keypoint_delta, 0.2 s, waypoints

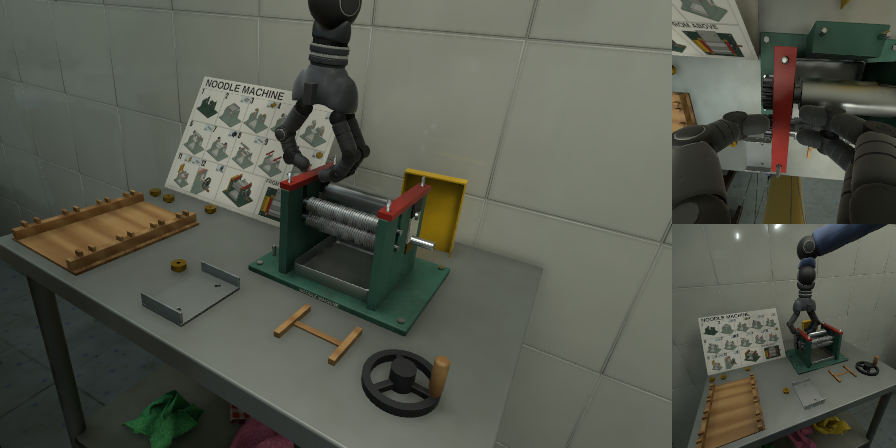R -15 220 681, -4 100 4, 86 5 -51, 32, tips 0 -28 158, 15 26 160, -15 26 160. Camera 1193, 4 42 91, 100 -8 0

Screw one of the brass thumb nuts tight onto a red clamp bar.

R501479500t500499500i500501500m500500500
